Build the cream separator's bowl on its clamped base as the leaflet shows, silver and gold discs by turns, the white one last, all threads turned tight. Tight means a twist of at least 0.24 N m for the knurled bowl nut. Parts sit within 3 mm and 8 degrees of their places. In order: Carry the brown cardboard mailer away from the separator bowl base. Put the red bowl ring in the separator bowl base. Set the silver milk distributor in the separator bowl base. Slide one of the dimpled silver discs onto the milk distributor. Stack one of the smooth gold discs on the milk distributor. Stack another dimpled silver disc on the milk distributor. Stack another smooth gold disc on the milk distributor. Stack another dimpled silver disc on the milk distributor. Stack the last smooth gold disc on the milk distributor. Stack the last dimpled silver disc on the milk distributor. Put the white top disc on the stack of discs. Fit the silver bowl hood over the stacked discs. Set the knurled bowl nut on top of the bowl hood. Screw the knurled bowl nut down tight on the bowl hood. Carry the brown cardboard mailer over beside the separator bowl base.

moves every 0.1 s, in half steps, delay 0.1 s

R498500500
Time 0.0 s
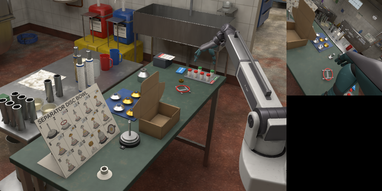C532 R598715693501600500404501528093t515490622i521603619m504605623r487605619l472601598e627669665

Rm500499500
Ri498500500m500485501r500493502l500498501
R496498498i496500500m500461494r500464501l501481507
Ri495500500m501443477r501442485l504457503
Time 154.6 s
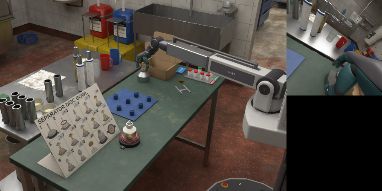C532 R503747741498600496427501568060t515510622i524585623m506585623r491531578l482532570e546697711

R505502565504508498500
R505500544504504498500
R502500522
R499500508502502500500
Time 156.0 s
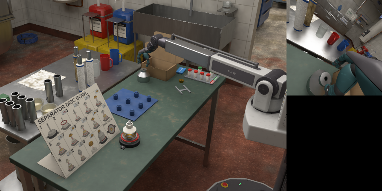C532 R505748757500600500431500572060t515510622i524585623m506585623r491531578l482532570e545698723

R502518500
R502536500
R500538500
R500536500
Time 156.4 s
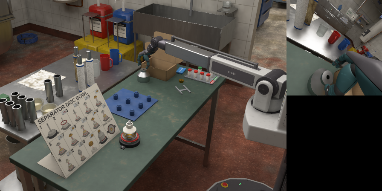C532 R505753757500600500431500572060t515510622i524585623m506585623r491531578l482532570e545701722

R500530500
R500524500
R500514500
hold
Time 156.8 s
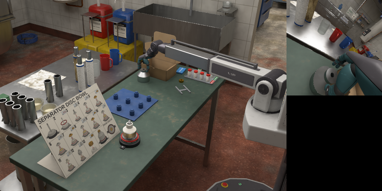C532 R505759757500600500431500572060t515510622i524585623m506585623r491531578l482532570e545707722

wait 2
Rt500504500i500498500m500497500
Rt500507500i500494500m500493500
Rt500510500i500491500m500490500
Rt500509500i500490500m500489500
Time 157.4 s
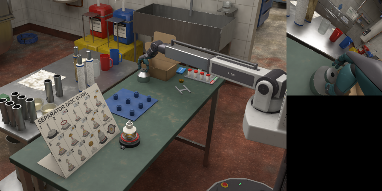C532 R505759757500600500431500572051t515515622i524581623m506580623r491531578l482532570e545708722

Rt500495500i500491500m500493500
Rm500495500
Rt500498499m500499499
Rt501509498i499495499m500497499r500500497l501500498
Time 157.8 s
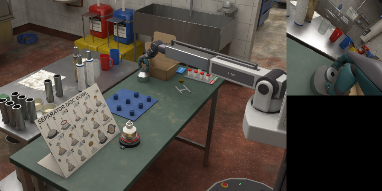C532 R505759757500600500431500572044t515513622i524572623m506571623r491531578l482532570e545708722

Rt501517497i499492498m500494498r500499496l502499496
Rt501516497i499491498m500493498r500499496
R499488492t501517497i499489498m499491498r500499496l502500496
R496466476r500499496l502500496
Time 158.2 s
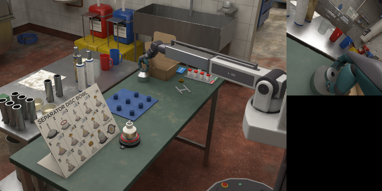C532 R505759757500600500431500572037t515518621i524570623m507570622r492530575l483531567e545708722

R492456449500494500500t501518496i499489498m500491498r500499496l501499496
R488460421500484500500r500499496l501499496
R485466403500478500500r500499496l500499496
R481470396500478500500r500499496
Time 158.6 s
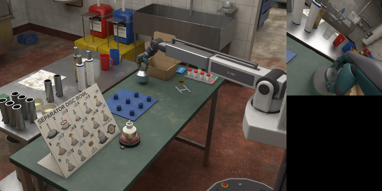C532 R503751744500600500426500567036t515517622i524569623m506569623r492529570l484530561e545701714

R483472399498480500500r500499496l500501498
R483472395498480500500r500500496
R483472397500480500500
R483472397500482500500t502518496r500500497l501501499
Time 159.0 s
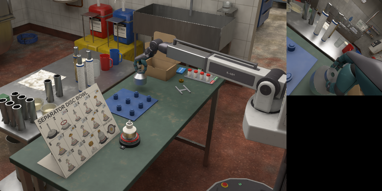C532 R499745721500600501416500555036t515517622i524569623m507569623r492528566l483531558e544696696

R481472396498482500500
R481472398498480500500
R483472399498480500500
R485474399498482500500r500501498
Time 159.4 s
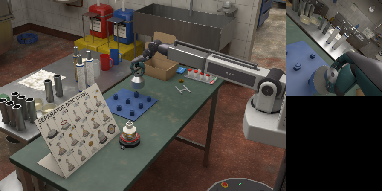C532 R495739698500600501409500542036t515517622i524569623m507569623r492528565l484531557e543691679

R483472399498482500500
R483472397498480500500
R485476397498480500500
R487478397500480500500
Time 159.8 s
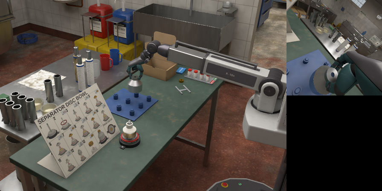C532 R491734676500600500404500529036t515517622i524569623m507569623r492529564l484531556e542686663

R487478395500480500500
R491480395498482500500
R493484397498482500500
R495486395498482500500
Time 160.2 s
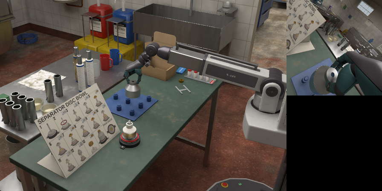C532 R489730655500600501401500516036t515517622i524569623m507569623r492529564l484531556e540682646

R495486393498482500500
R497488396498480500500
R497490396498480500500
R497490396498482500500
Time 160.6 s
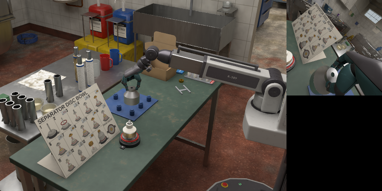C532 R488727629500600500400500500036t515517622i524569623m507569623r492529564l484531556e539680630

R497488396498482500500
R497488396500480500500
R497488394500480500500
R497488396498482500500
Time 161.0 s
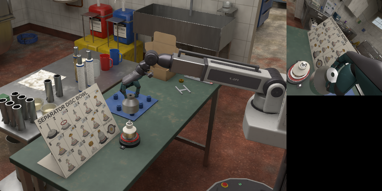C532 R487725605500600501401500486036t515517622i524569623m507569623r492529564l484531556e538679613

R499502402498480500500
R498528416498478500500
R498558440498478500500
R498580474498480500500
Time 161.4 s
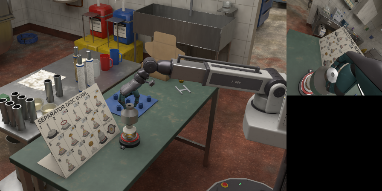C532 R486728584500600501404500471036t515517622i524569623m507569623r492529564l484531556e536680598

R500584496498484500500
R500568504498488502500
R500542504500492502500
R500516504
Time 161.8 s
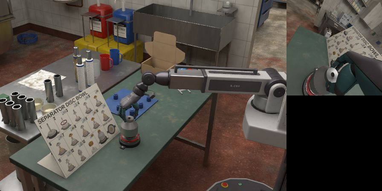C532 R486745582500600500408500460036t515517622i524569623m507569623r492529564l484531556e535694598

hold
hold
hold
hold
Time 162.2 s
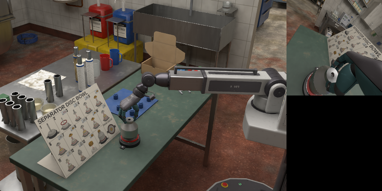C532 R486746582500600500409500459036t515517622i524569623m507569623r492529564l484531556e535696598

R502498506
hold
hold
hold
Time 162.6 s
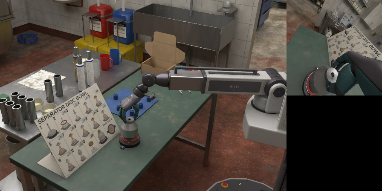C532 R486746583500600500409500459036t515517622i524569623m507569623r492529564l484531556e535696598

R498500502m499491497
R498502502
R498504502
R500506504
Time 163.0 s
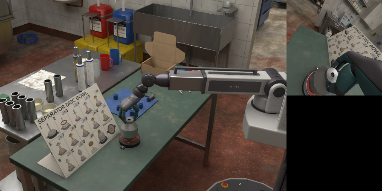C532 R486746582500600500409500459036t515517622i524569623m506569623r492529564l484531556e535696598

R500508504
R500508502
R500506502
hold
